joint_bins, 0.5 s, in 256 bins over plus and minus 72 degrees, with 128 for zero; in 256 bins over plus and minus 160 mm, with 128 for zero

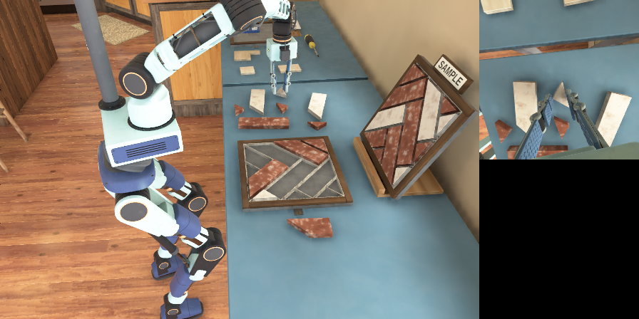R joints -146 -54 -110 100 -55 68 -31, 520 105 903, 0 0 -100, 99 -12 0, 31. Torso joints 321. Base. Camera -28 -1061 1609, 24 74 -63, 94 -33 -3

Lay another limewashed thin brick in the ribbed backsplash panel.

155 139 134 136 137 129 133 39 128 128 128 128
